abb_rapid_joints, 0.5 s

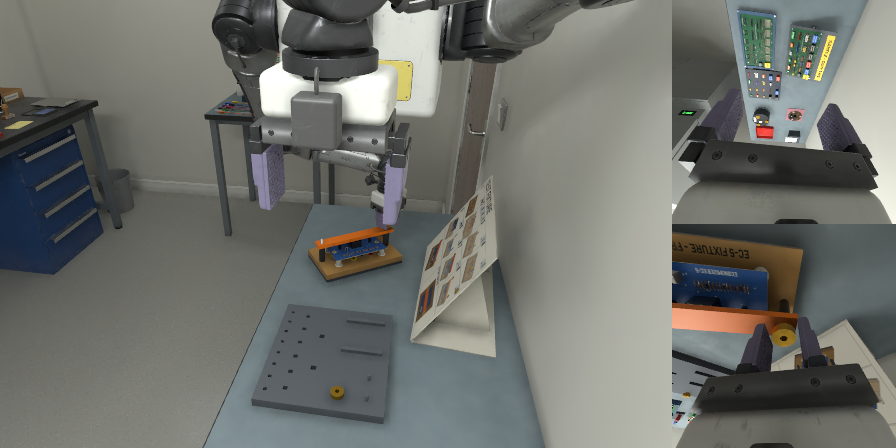R joints -36 10 -88 87 -37 -78 42, -237 38 110, 0 0 -100, -81 58 0, 34. L joints 110 19 -107 74 -69 85 -128, 609 89 606, 0 0 -100, 0 100 0, 94. Torso joints 749. Base. Camera 948 179 779, -84 -21 -50, -24 97 0
T_ROB_R: MoveAbsJ [-36.5,10.3,-88.1,86.5,-37.2,-77.9,42.5], vmax, fine, tool0;
T_ROB_R: g_MoveTo 34.3;
T_ROB_L: MoveAbsJ [110.2,18.9,-107.3,74.5,-68.8,85.5,-128.1], vmax, fine, tool0;
T_ROB_L: g_MoveTo 94.0;
Set_torso [748.9];
Set_base [0.0,0.0,0.0];

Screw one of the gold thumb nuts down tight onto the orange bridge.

T_ROB_R: MoveAbsJ [-23.6,8.8,-105.6,86.7,-24.9,-85.2,-14.2], vmax, fine, tool0;
Set_base [0.1,0.0,0.0];
